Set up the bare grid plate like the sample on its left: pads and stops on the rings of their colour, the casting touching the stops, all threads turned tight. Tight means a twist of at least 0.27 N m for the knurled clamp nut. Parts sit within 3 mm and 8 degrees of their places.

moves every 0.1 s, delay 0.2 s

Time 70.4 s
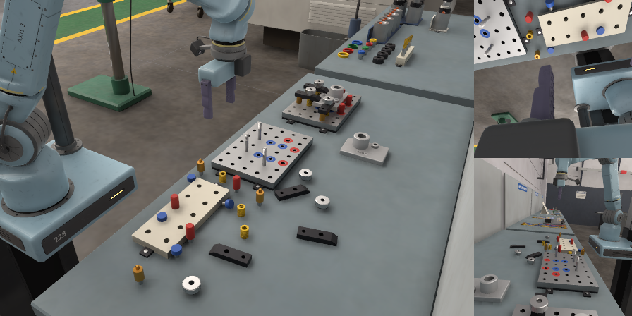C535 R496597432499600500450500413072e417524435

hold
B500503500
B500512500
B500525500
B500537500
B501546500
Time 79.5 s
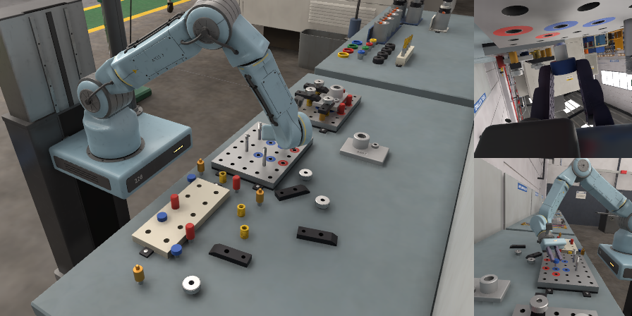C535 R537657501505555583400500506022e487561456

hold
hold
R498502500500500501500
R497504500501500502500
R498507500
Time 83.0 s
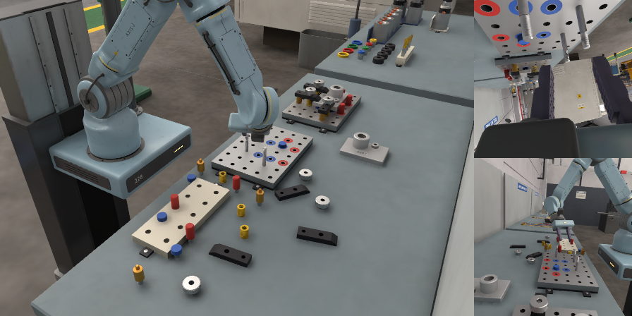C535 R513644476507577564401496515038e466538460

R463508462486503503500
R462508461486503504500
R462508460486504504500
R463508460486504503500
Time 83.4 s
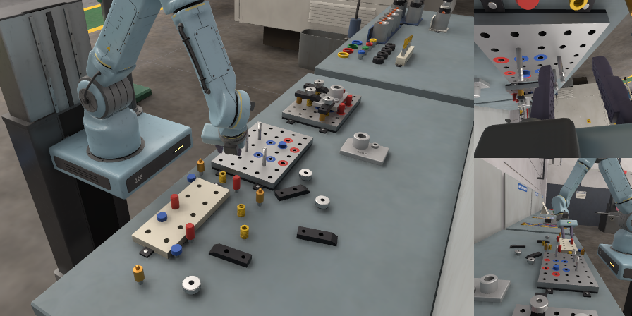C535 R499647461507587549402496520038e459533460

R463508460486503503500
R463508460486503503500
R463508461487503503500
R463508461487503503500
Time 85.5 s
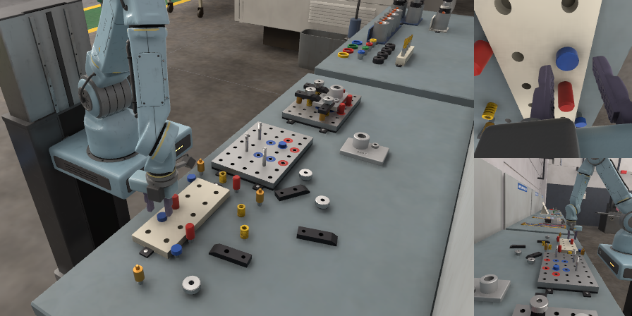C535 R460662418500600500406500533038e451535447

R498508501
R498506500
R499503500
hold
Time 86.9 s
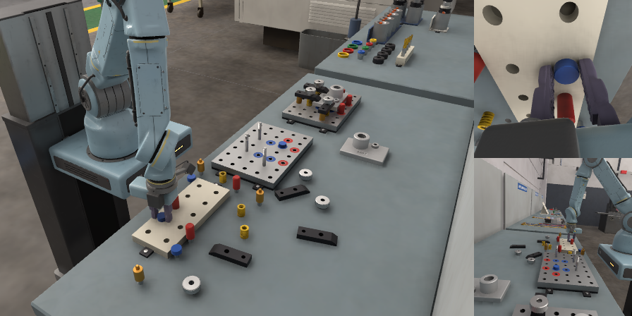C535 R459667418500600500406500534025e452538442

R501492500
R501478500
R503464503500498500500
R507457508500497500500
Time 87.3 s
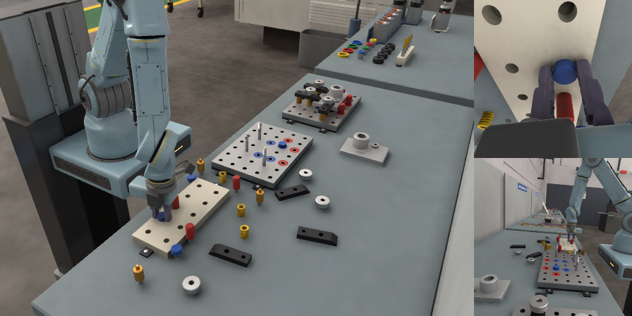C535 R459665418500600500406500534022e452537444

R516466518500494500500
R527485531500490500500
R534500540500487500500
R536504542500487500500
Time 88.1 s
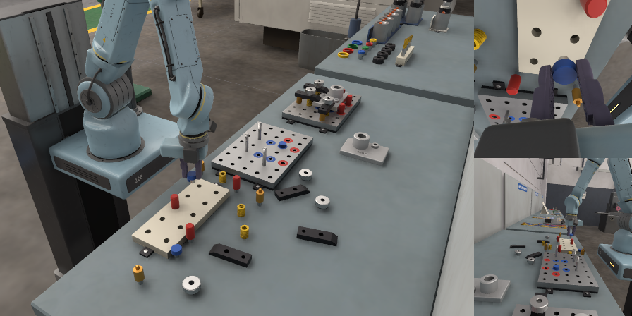C535 R477650440500600500400500510022e453527471

R536503542500487499500
R535503542500486500500
R535504542500486500500
R536504542500487500500
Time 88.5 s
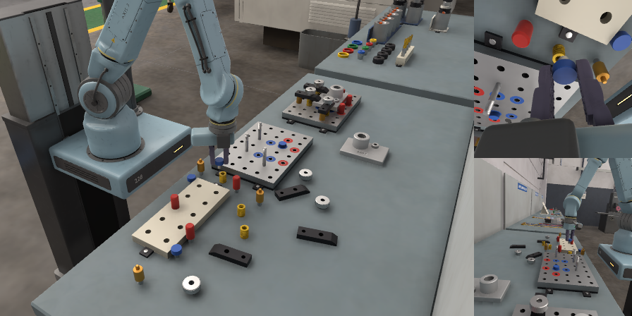C535 R493652459500600500401500489022e460529481

R535504541500487500500
R535503541501487500500
R529507534501489499500
R519514522500492499500
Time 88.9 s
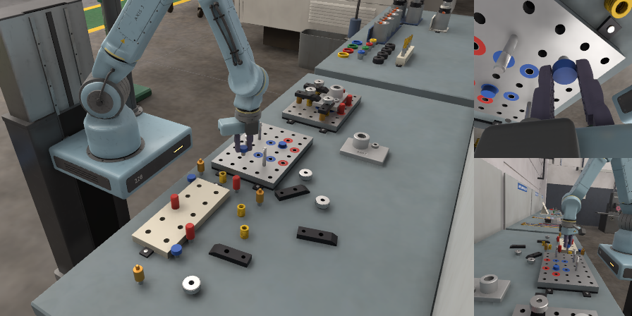C535 R508654477499600500405499469022e467533492

R510514511500496500500
R504508504
R500503500
hold
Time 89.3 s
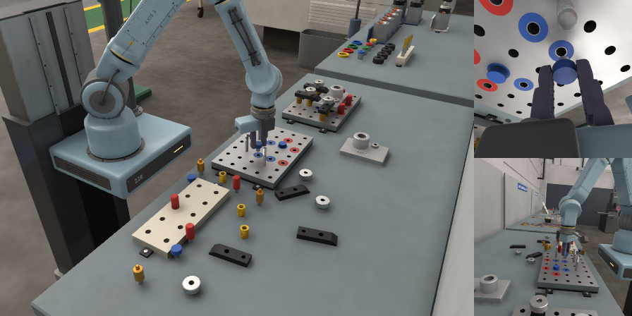C535 R517658488500600500410500457022e474539497

hold
hold
R499503500
R499506500499500501500
R500506500
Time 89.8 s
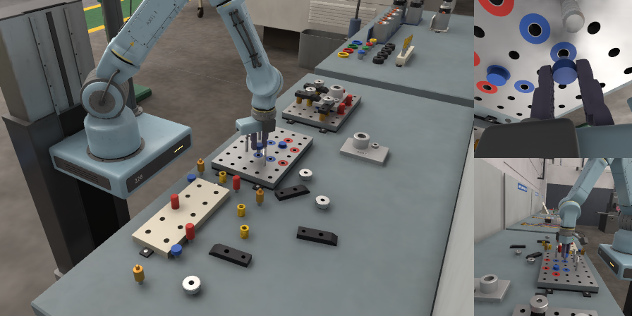C535 R517659488500600500410500457022e474539497

R500506500
R500507499
R500508500
R500508500
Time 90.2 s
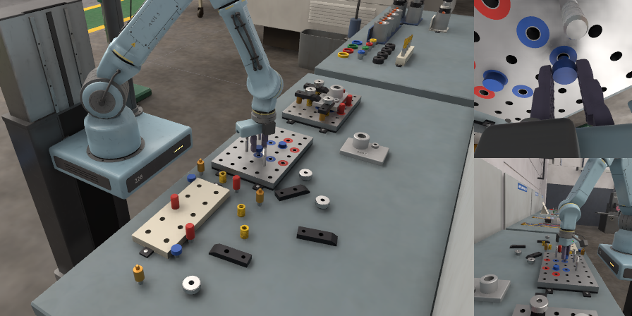C535 R517662488499600499410499457022e476541497

R499507500
R499505500
hold
hold
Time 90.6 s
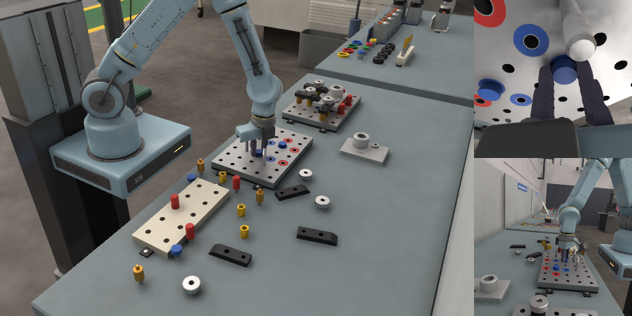C535 R517665488499600499410499457022e478543497

R500502500500500501515
hold
hold
hold
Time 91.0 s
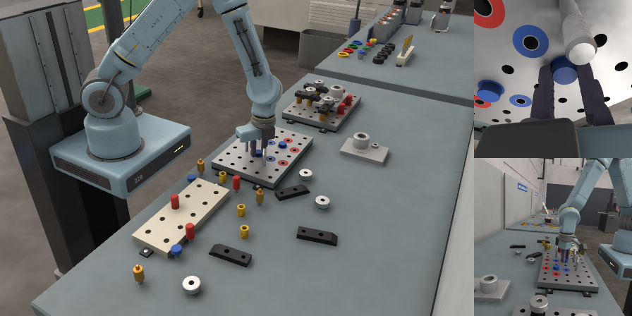C535 R517665488499600499410499457025e479543497

R500495500
R500485500
R494477497501499500500
R483476492504497501500
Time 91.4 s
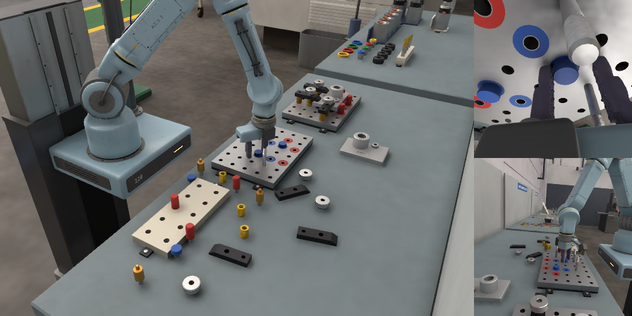C535 R517665488499600499410498457037e478543497

R471483485506495503500
R462493480507494504500
R457500478507493505500
R456501477508493505500
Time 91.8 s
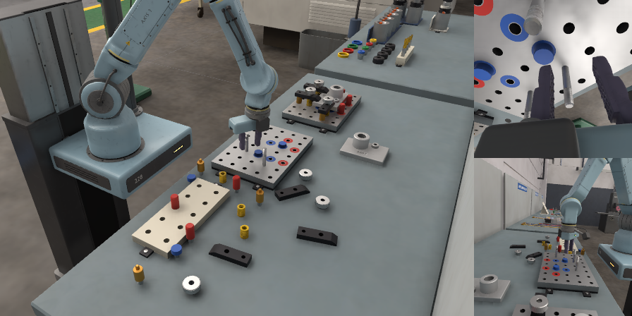C535 R510656484496600504412499453037e470535491

R456500478508493505500
R456500477508493505500
R456500477508493505500
R457501477508493505500
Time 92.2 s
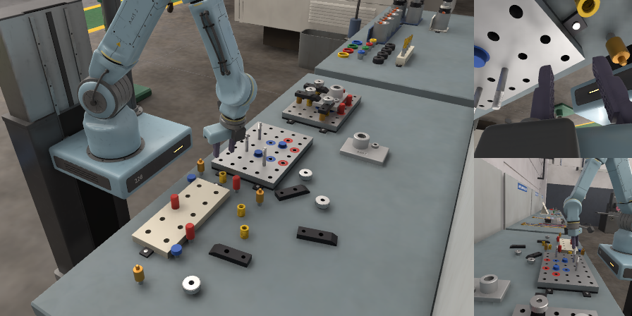C535 R491656475488598515417499444037e463532477

R465505482506494505500
R478512489504496503500
R490513495
hold
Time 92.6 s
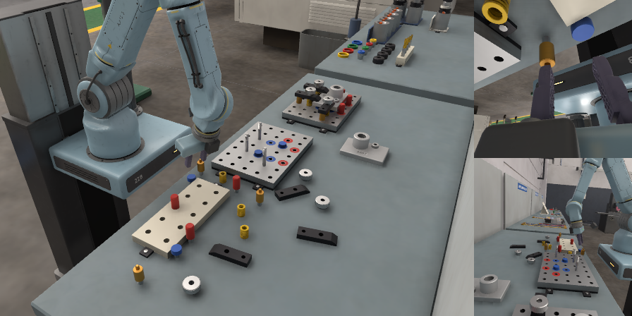C535 R473656465479595525423500436037e458531465

R499501500
R500500500
hold
R500502499500500501500
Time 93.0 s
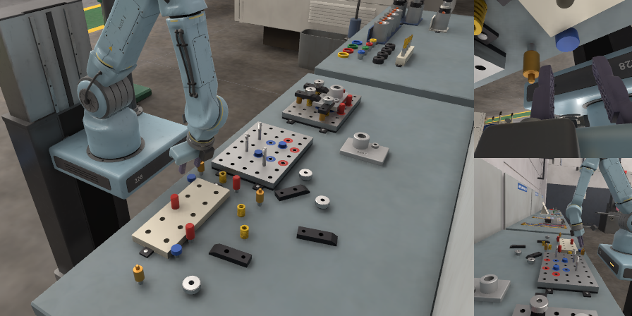C535 R471660464478594526424500435037e460533462

R499506498
R499511497
R499516498
R499515499
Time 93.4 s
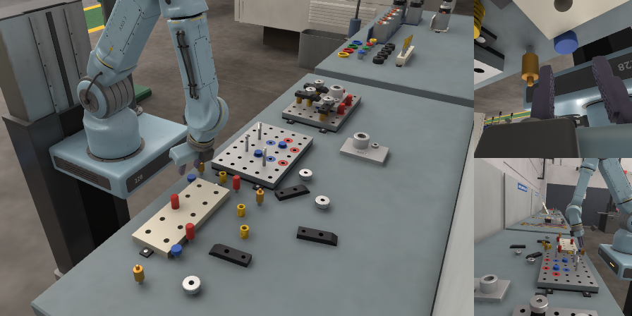C535 R471661463477594526424500435037e461534461

R499510499
R499505499
hold
hold
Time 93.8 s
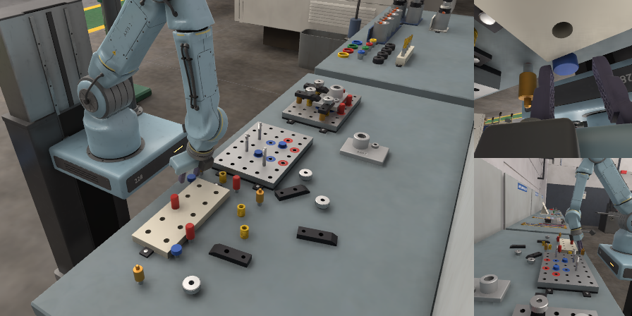C535 R470666463477594526424500435037e465539458

hold
R500500500500500500463
hold
hold
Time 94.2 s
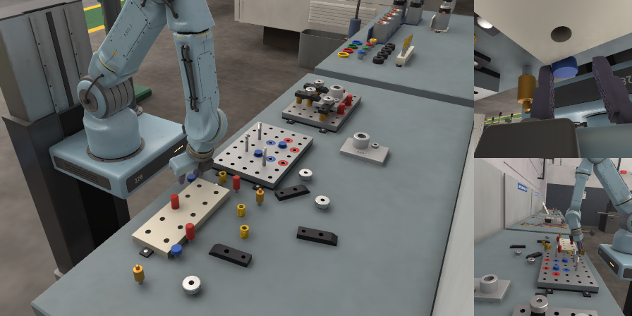C535 R470667462477594526424500435037e466539457

hold
hold
hold
R500492500
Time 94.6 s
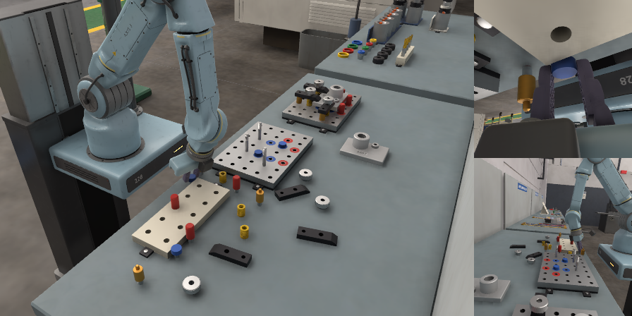C535 R470667462477594526424500435023e466539457

R500477500
R505466504
R514463512
R525469520
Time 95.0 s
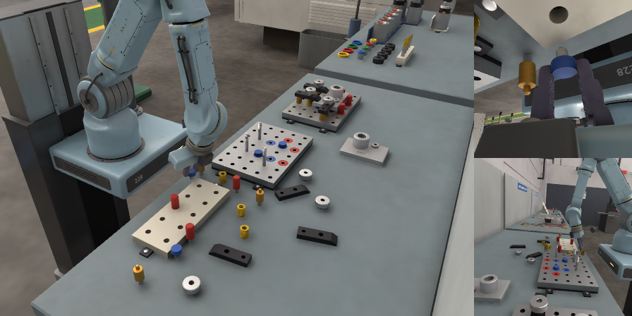C535 R470663462477594526424500435022e462536460

R533478526
R538485529
R539487530
R538487530
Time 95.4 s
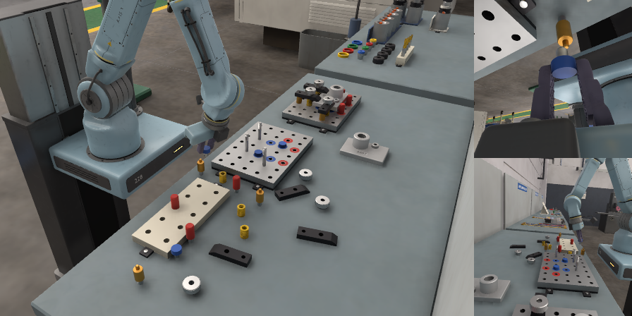C535 R482648472477594526424499435022e456529471

R539487530
R539487530
R538487530
R538487530
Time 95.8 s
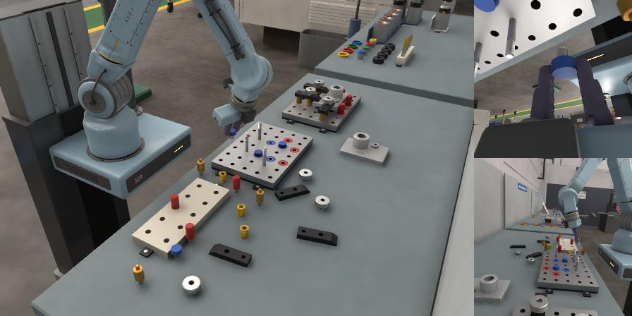C535 R499643485477594525424499435022e460530478

R539487530501500499500
R539488530
R538490530
R530503523
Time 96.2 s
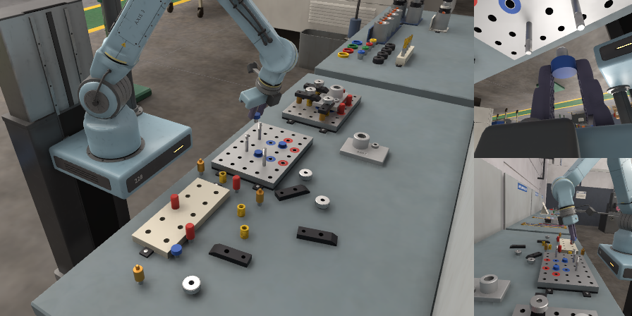C535 R516637499478594526424500435022e466533484

R515524512
R505538503
R501542500
R500538499
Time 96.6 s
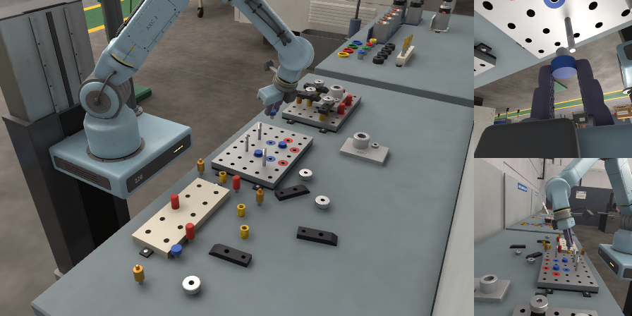C535 R526642507478594526424500435022e475539488

R499531499
R499521499
R500510500
R500503500
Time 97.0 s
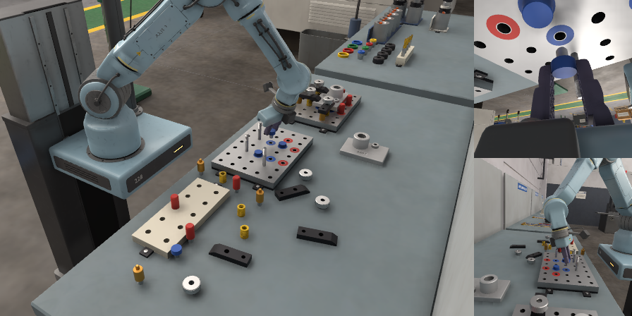C535 R526658507478594526424500435022e483547488

hold
hold
R500502500499500501500
R499505499499500502500
R499506500
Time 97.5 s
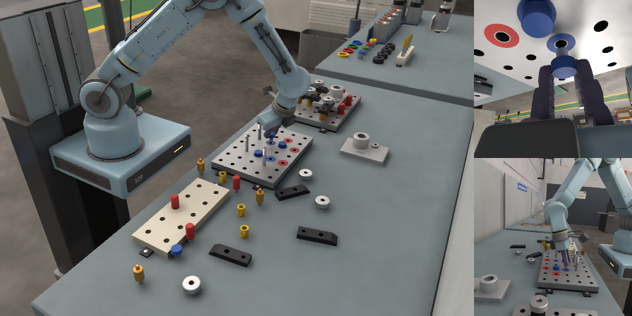C535 R526659507478594526424500435022e484548488

R500505500
R500506500
R500508500
R500509499
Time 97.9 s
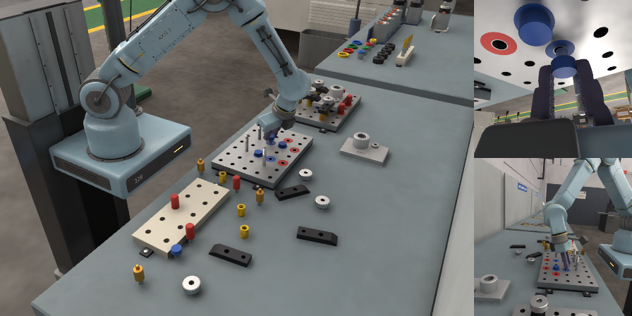C535 R526661507476594525424498435022e486550488

R500508499
hold
hold
R500502500500500500515
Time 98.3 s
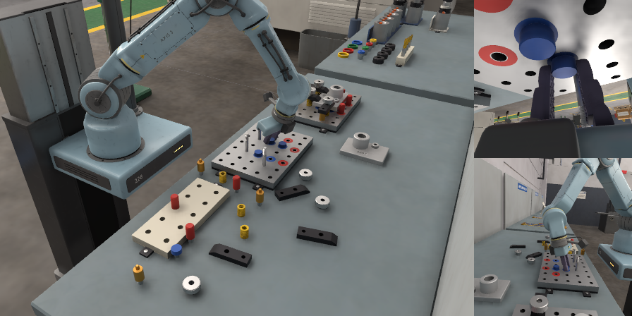C535 R526665507476594526424499435022e488552488

hold
hold
R499501499
R499499499
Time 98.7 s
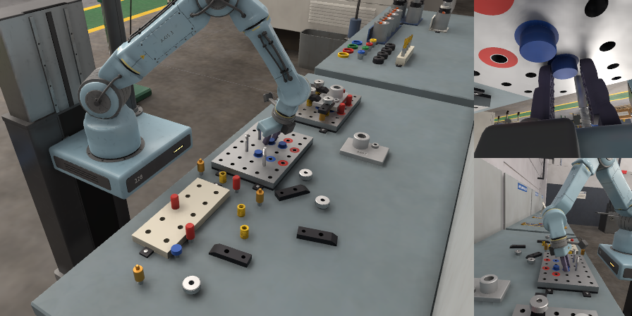C535 R526665507476594526424499435026e488552488

R500489500
R499477499
R495470490498499499500
R489470478498498498500
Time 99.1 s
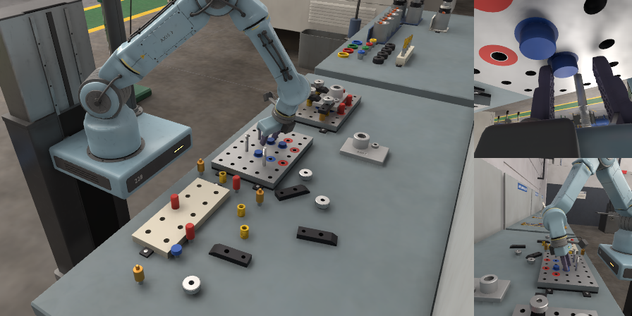C535 R526663507476594526424499435038e487551488

R482481466497498497500
R478493457496497496500
R476499453496497496500
R475499453496497496500
